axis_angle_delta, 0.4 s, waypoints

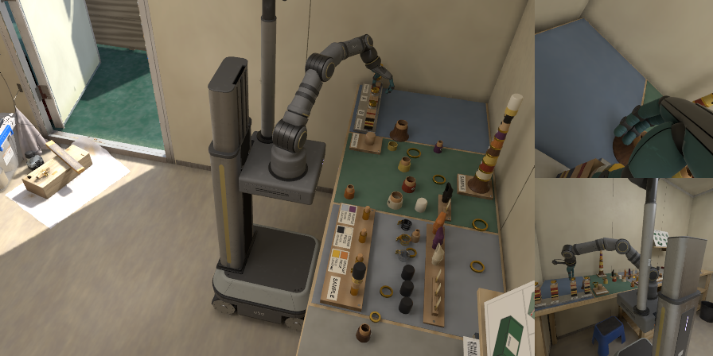R 352 463 142, -1 -1 -100, 98 -19 0, 43, tips 15 7 104, 20 62 105, 5 63 105. Base. Camera 312 -1332 1318, -17 69 -70, 97 25 1

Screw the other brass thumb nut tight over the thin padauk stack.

position: 1.0 -0.7 0.0; rotation: 0.01 -0.02 1.00 18.5; gripper: 3.0; thumb: -0.3 1.3 0.0; index: 0.0 0.1 0.0; middle: 0.0 0.1 0.0
base: 0.0 0.0 0.0
